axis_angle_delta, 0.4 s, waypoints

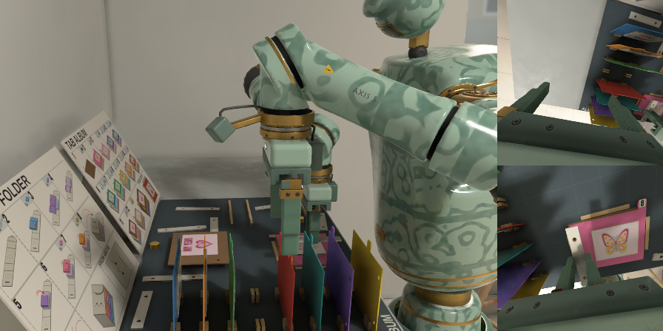R 325 63 856, 0 0 -100, 0 -100 0, 19. L 436 405 1020, 0 -1 -100, -1 -100 1, 110. Base. Camera 521 1000 1266, -6 -96 -26, -100 7 0

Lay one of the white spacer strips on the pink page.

right position: 0.0 0.0 -1.2; rotation: 0.06 -0.11 0.99 0.6; gripper: 0.0
left position: 0.0 0.1 -0.1
base: 0.0 0.0 0.0
